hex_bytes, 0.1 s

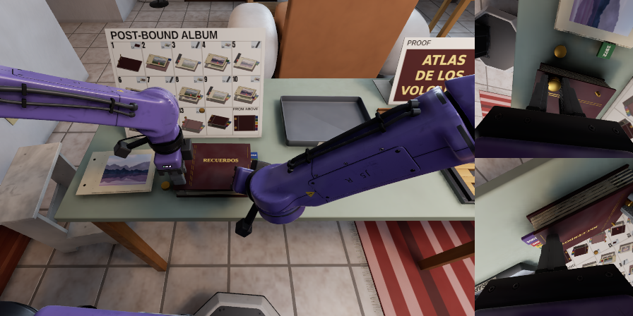R 18 482 299, -22 76 61, -95 -32 5, 0. L -143 484 309, 0 100 0, -9 0 100, 23. Base. Head 4 53. Camera 544, 0 80 60, 100 0 0

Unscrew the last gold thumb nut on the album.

800800800800800800FFF8008008008017FF562DD2800800800800800
